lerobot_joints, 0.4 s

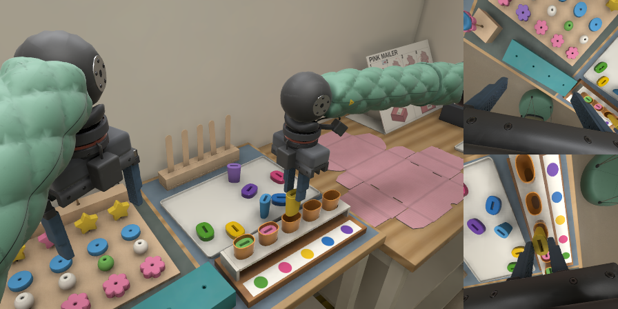R joints 77 51 -75 114 -96 97 -4, 709 -217 156, 0 0 -100, -92 40 0, 25. L joints 93 34 -83 90 92 -99 56, 858 124 273, 0 0 -100, 0 -100 0, 110. Torso joints 691. Camera 519 324 601, 45 -71 -54, -85 -53 -1
{"right_j1.pos": 77.3, "right_j2.pos": 50.6, "right_j3.pos": -75.4, "right_j4.pos": 114.4, "right_j5.pos": -96.1, "right_j6.pos": 97.3, "right_j7.pos": -4.3, "right_grip.pos": 22, "left_j1.pos": 93.1, "left_j2.pos": 33.9, "left_j3.pos": -82.8, "left_j4.pos": 89.6, "left_j5.pos": 92.1, "left_j6.pos": -98.8, "left_j7.pos": 56.1, "left_grip.pos": 100, "t1.pos": 691.5}

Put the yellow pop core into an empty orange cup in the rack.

{"right_j1.pos": 75.4, "right_j2.pos": 50.7, "right_j3.pos": -76.9, "right_j4.pos": 114.2, "right_j5.pos": -98.3, "right_j6.pos": 95.0, "right_j7.pos": -4.1, "right_grip.pos": 18, "left_j1.pos": 93.1, "left_j2.pos": 33.9, "left_j3.pos": -82.8, "left_j4.pos": 89.6, "left_j5.pos": 92.1, "left_j6.pos": -98.8, "left_j7.pos": 56.0, "left_grip.pos": 100, "t1.pos": 691.1}
